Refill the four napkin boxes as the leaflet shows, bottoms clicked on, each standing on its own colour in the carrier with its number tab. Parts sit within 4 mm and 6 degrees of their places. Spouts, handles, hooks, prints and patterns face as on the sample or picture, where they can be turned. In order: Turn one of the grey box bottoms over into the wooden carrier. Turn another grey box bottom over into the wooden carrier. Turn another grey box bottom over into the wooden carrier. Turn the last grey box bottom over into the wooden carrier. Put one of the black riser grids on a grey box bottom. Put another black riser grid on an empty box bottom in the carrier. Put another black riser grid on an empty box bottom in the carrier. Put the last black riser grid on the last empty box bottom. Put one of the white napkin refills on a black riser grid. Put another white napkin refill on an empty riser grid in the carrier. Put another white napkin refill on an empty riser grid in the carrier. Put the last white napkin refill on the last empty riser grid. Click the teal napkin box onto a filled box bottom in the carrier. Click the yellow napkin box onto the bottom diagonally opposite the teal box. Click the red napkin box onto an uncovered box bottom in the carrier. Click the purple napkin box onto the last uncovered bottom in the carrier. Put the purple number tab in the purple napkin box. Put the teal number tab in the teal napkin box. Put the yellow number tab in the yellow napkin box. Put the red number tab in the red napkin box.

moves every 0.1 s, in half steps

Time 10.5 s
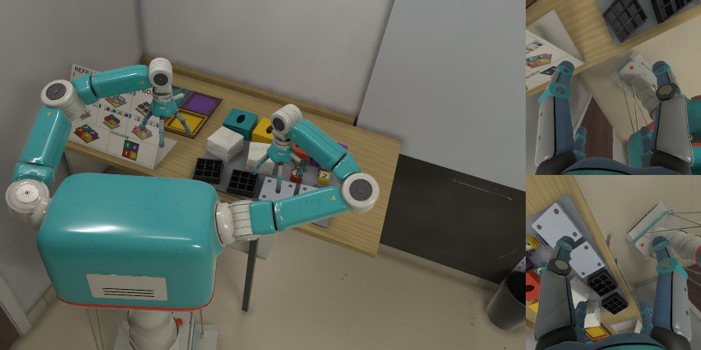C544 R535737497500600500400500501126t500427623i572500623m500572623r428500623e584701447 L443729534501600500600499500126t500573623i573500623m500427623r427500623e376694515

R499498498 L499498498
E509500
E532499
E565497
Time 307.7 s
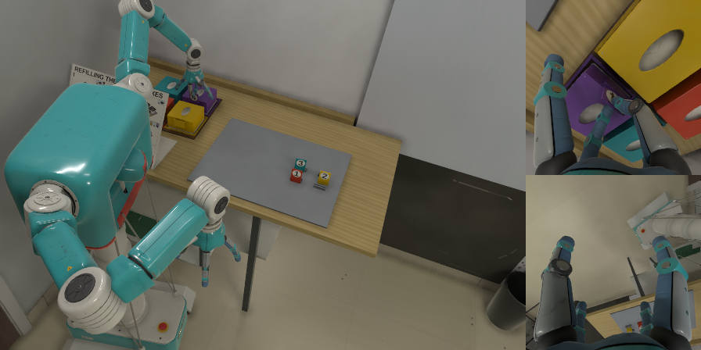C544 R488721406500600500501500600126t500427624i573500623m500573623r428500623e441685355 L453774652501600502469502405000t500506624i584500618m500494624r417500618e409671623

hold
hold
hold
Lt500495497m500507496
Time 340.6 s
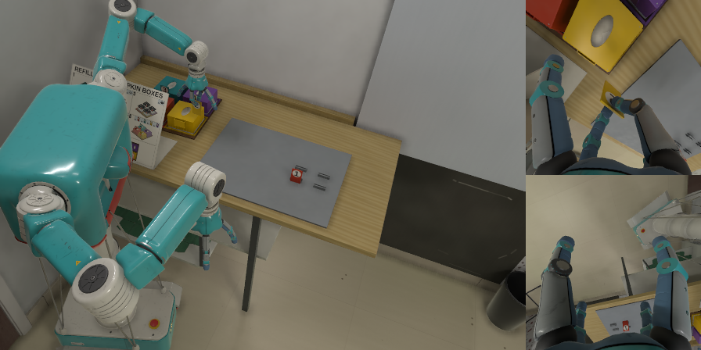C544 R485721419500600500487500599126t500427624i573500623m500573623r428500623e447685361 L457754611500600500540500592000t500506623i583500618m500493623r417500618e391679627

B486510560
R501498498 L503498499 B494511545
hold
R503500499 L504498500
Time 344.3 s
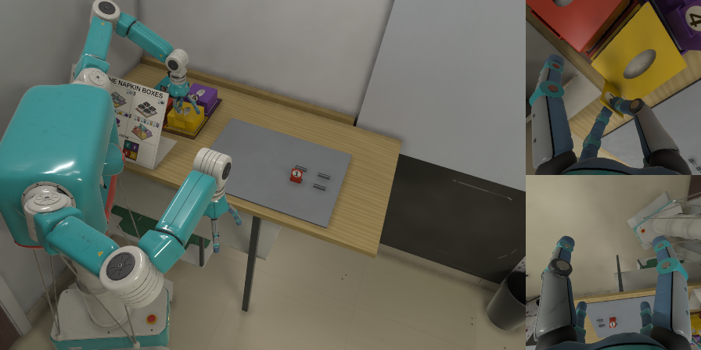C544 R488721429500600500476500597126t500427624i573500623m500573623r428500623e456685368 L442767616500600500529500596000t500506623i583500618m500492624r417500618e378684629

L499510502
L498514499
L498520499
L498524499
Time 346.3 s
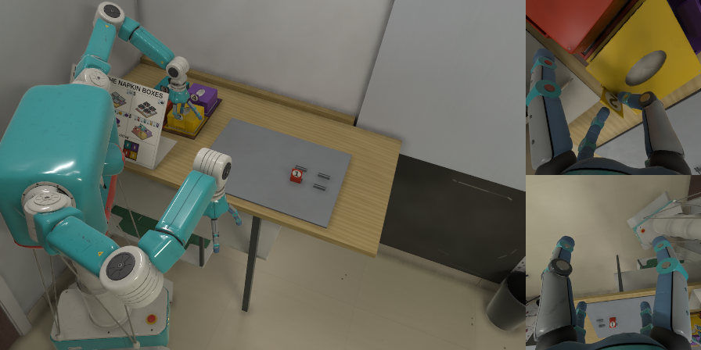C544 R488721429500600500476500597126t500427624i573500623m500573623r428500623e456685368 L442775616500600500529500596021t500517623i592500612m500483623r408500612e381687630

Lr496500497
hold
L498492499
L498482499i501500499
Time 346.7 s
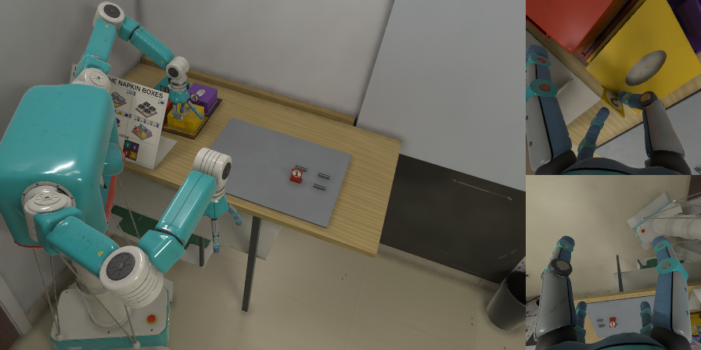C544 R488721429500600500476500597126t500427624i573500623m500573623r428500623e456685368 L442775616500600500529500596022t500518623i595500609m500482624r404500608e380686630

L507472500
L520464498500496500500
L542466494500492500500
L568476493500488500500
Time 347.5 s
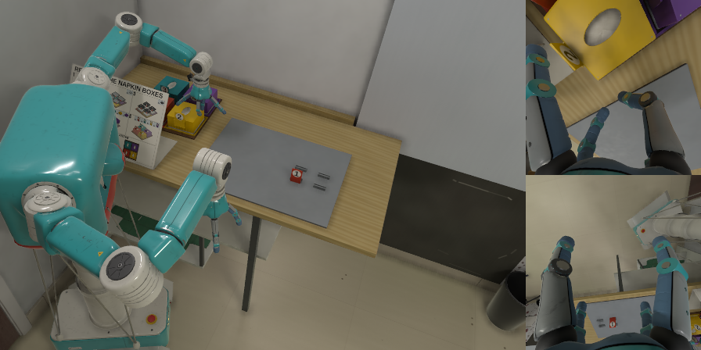C544 R488721429500600500476500597126t500427624i573500623m500573623r428500623e456686368 L467767613499600499514501599022t500518623i596500608m500482624r404500609e399695630

L595496488503482499500e586530478
L594498489501482498500
L591498490501484498500
L587498490501484498500
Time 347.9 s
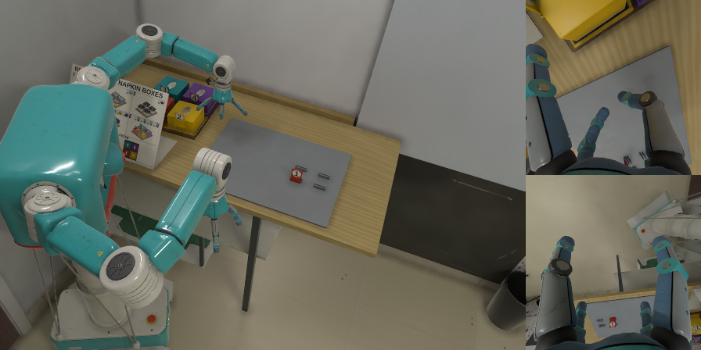C544 R488721429500600500476500597126t500427624i573500623m500573623r428500623e456685368 L488767611499600500501500600022t500518623i596500608m500482624r404500609e418702624

L572496491501486498500
L550496494500490500500
L527498497
L508498498501498498500
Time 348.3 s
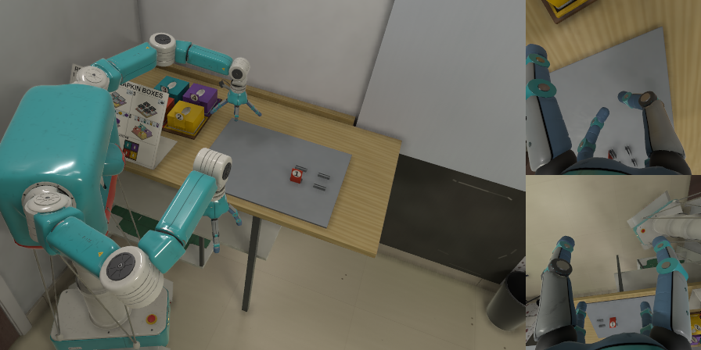C544 R489721429500600500476500597126t500427624i573500623m500573623r428500623e456685368 L500767609499600499493501600022t500518623i596500608m500482624r404500609e429705617

L500496500
hold
hold
hold
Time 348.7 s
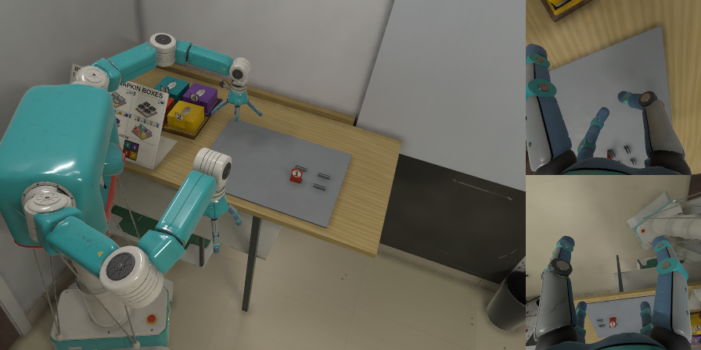C544 R489721429500600500476500597126t500427624i573500623m500573623r428500623e456685368 L501767609500600500493500600022t500518623i596500608m500482624r404500609e429705617

hold
L496498500
hold
hold
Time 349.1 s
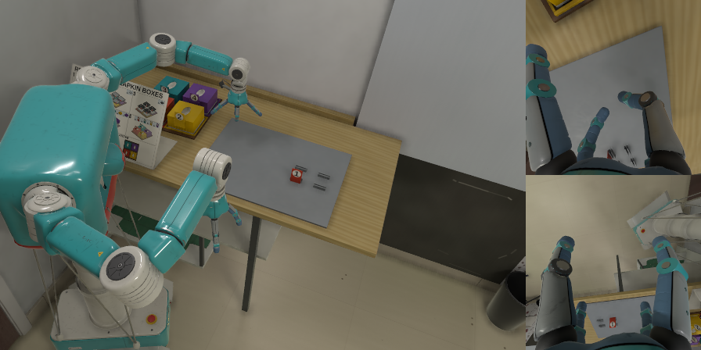C544 R488721429500600500476500597126t500427624i573500623m500573623r428500623e456685368 L500767609500600500493500600022t500518623i596500608m500482624r404500609e429705617

hold
B501500496
B504500486
B509500470
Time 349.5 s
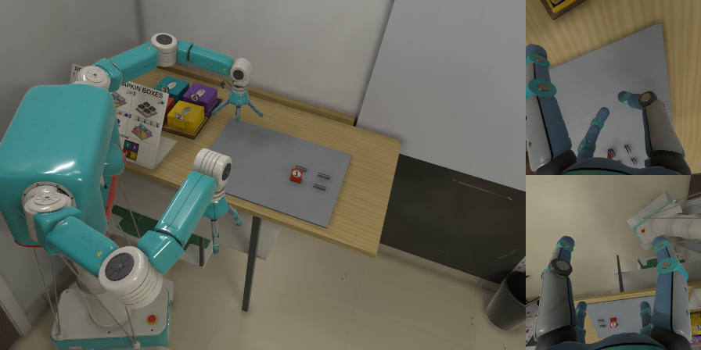C544 R488721428500600500477500597126t500427624i573500623m500573623r428500623e455685367 L503767608500600500494500600022t500518623i596500608m500482624r404500609e432705617

R497498496 L501496498 B514499454
B517497443
L504500495 B519496435
B520494436
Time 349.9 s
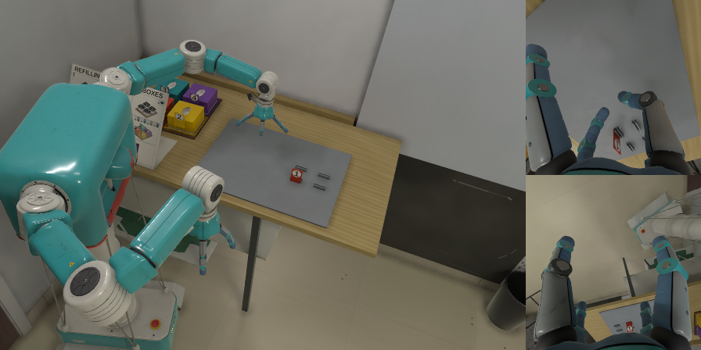C544 R483721411500600500495500600126t500427624i573500623m500573623r428500623e439686357 L531767585500600500512500599022t500518623i596500608m500482624r404500609e462705607

B521491444
B520489455
L500498502 B517487466
B513485478
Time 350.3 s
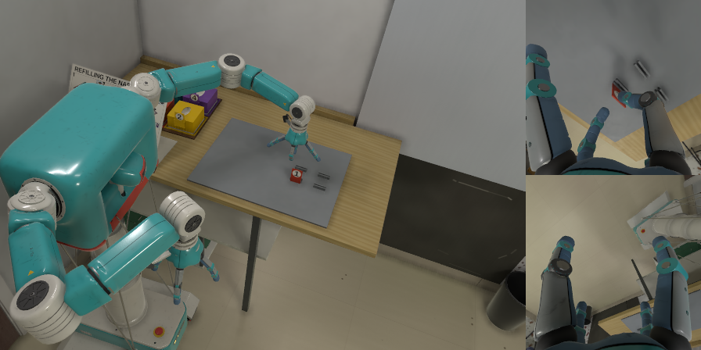C544 R475721393500600500516500599126t500427624i573500623m500573623r428500623e421686349 L558767553500600500533500594022t500518623i596500608m500482624r404500609e496705589

L496496504 B508483493
R498496504 L496496506 B503481508
R496494506
hold
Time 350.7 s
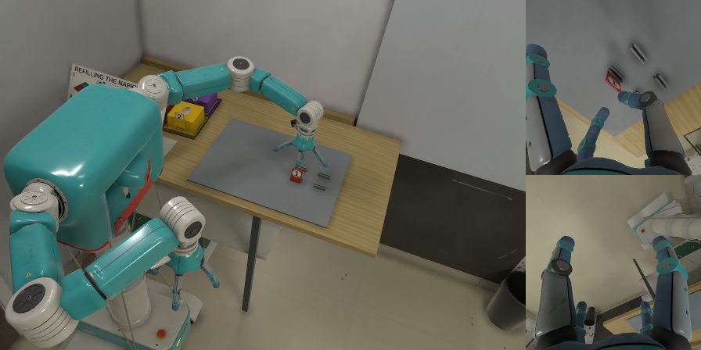C544 R477721391500600500518500598126t500427624i573500623m500573623r428500623e422685349 L562767551500600500534500594022t500518623i596500608m500482624r404500609e500704587

hold
hold
hold
hold
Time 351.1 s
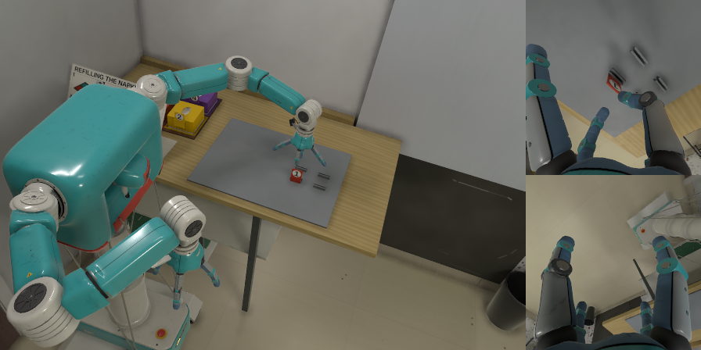C544 R477721391500600500518500598126t500427624i573500623m500573623r428500623e422685349 L561767551500600500534500594022t500518623i596500608m500482624r404500609e499705587

R498498500
L498496500
hold
Lt500501500m500499500 B500500500
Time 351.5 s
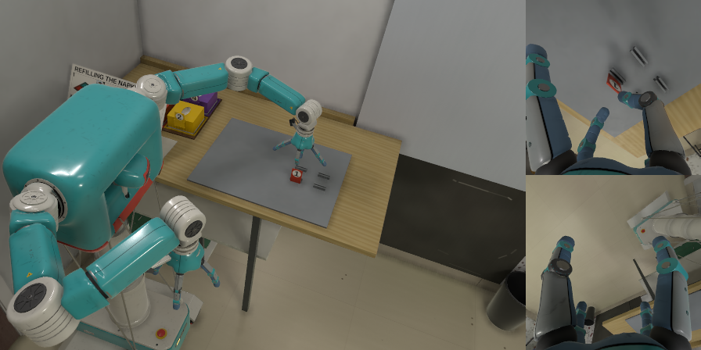C544 R477721391500600500518500598126t500427624i573500623m500573623r428500623e422686349 L561767551500600500534500594022t500518623i596500608m500482624r404500609e499705587

L500506500
L502518498
L502534500500498500500
L502548500
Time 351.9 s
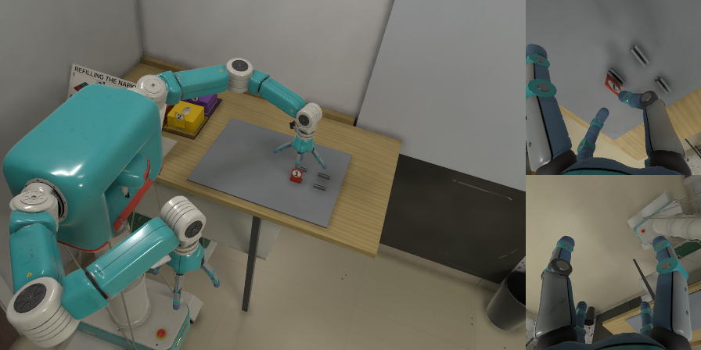C544 R477721391500600500518500598126t500427624i573500623m500573623r428500623e422686349 L562771551500600500533500594024t500519623i596500608m500481624r404500609e500707586

L500550500
L500542500
L498530500
L498516502
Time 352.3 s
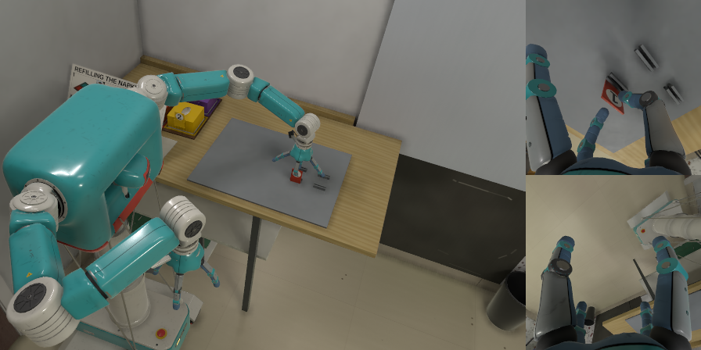C544 R477721391500600500518500598126t500427624i573500623m500573623r428500623e422686349 L562781550500600500533500594024t500519623i596500608m500481624r404500609e500712584

hold
hold
L498498500
hold
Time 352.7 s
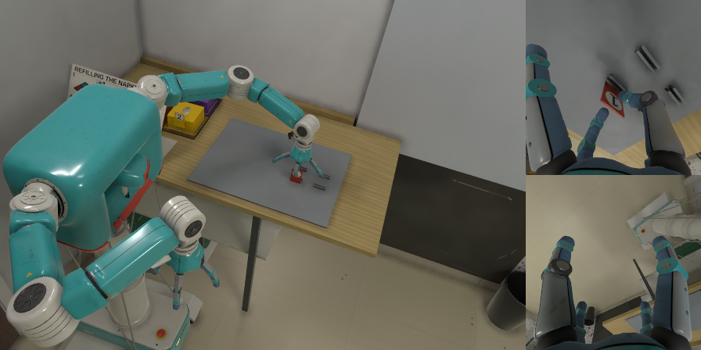C544 R477721391500600500518500598126t500427624i573500623m500573623r428500623e422686349 L562782551500600500533500594024t500519623i596500608m500481624r404500609e500712585

Lt500497500m500503500
Lt500495500m500506500
Lt500495500
Lt500495500m500506500
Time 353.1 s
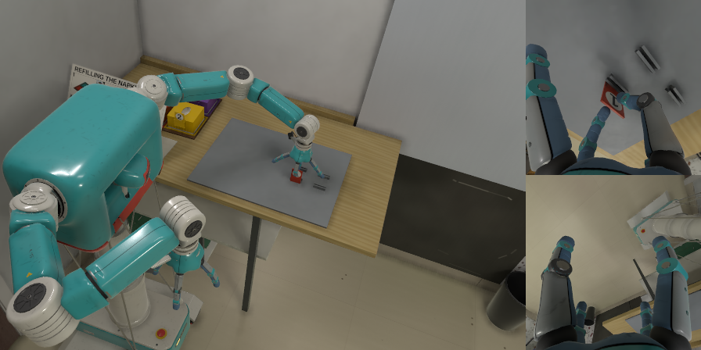C544 R477721391500600500518500598126t500427624i573500623m500573623r428500623e422686349 L562782551500600500533500594016t500515623i596500608m500485624r404500609e500712585

Lt500495500m500506500
Lt500495500m500506500
Lt500495500m500507499
Lt500495500m500507499
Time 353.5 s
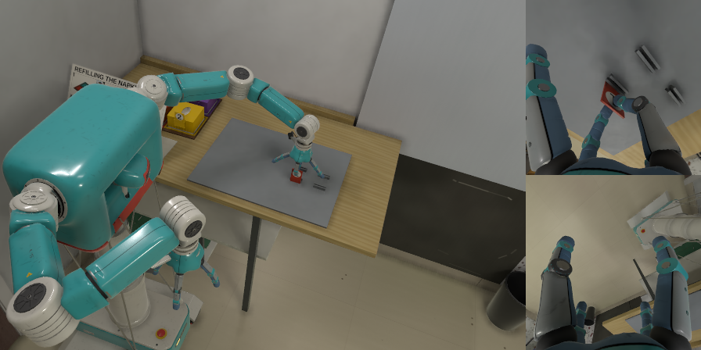C544 R477721391500600500518500598126t500427624i573500623m500573623r428500623e422686349 L562782551500600500533500594004t500509623i596500608m500492624r404500609e500712585

Lt500495499
L498488502t500497498i500500501m500505497
L498476502t500495496i497500502m500508494r502500502
L498454500i495500504r504500504
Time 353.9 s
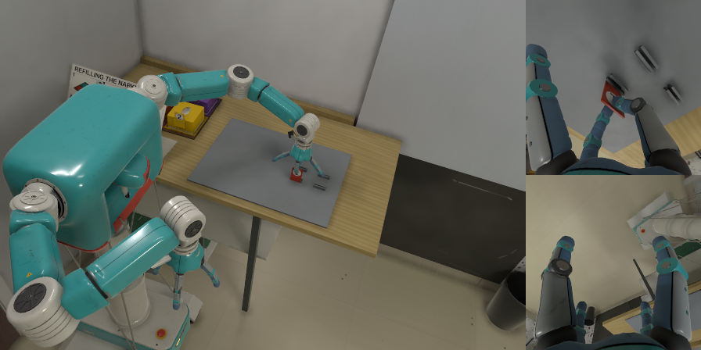C544 R477721391500600500518500598126t500427624i573500623m500573623r428500623e422686349 L562780551500600500533500594000t500507623i596500609m500494624r404500609e500711585

L498428500t500494497i495500504m500509496r505500504
L498408502i496500503r505500504
L494402503i496500503r504500503
L478416514500502500500i496500503r505500503
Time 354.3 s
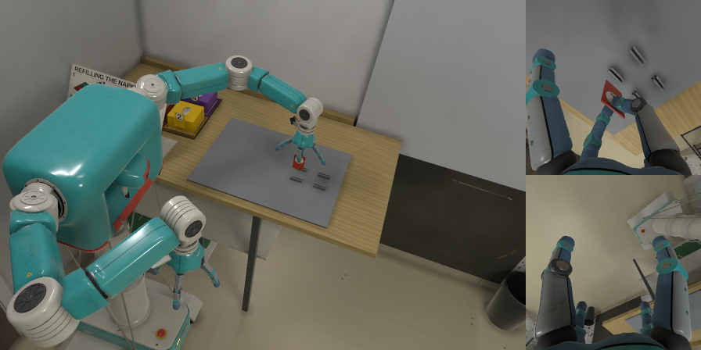C544 R477721391500600500518500598126t500427624i573500623m500573623r428500623e422686349 L561762551500600500533500594000t500507623i590500613m500494624r410500614e499703587

L461438530500506500500
L439464546500510500500i496500503r504500503
L422486558500514500500i496500503r504500502
L415496564500516500500
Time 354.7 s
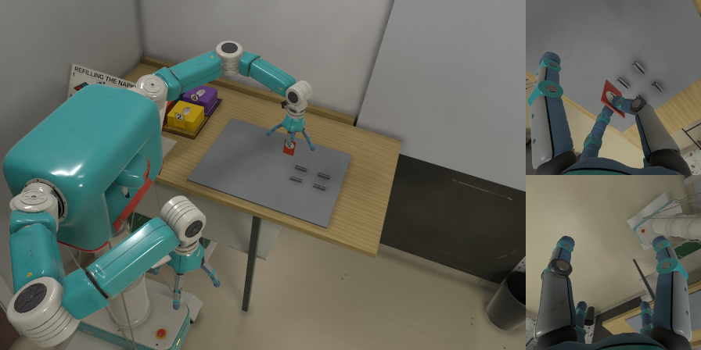C544 R477721391500600500517500598126t500427624i573500623m500573623r428500623e422686349 L549754560501600500540500592000t500507623i586500616m500494624r415500617e489696600

L413498563498516502500i497500502
L413498563498516502500
L413498565500514500500
L413498565500514500500
